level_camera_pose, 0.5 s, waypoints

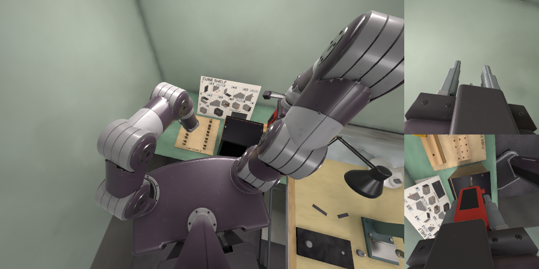R 322 573 329, 1 100 1, -25 2 -97, 46. L -202 604 497, -67 0 75, 0 100 1, 42. Base. Camera 1847, 0 91 42, 100 0 0
R581643332501600501475502403046 L450651374433500575500600501042 B500500500

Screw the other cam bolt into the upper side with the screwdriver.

R581645332500600501475501403036
